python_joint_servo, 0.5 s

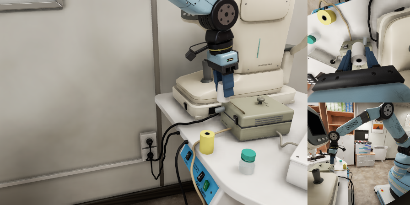R joints -6 45 -1 77 0 48 5, 975 66 145, 17 0 -98, 0 100 0, 40. Camera 635 -515 393, 18 90 -40, 98 -22 -5
arm.servo_j([-0.100, 0.781, -0.025, 1.348, 0.000, 0.839, 0.082])
arm.gripper.move(0.040)

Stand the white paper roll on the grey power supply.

arm.servo_j([-0.070, 0.914, -0.021, 1.086, 0.003, 0.962, 0.056])
arm.gripper.move(0.034)
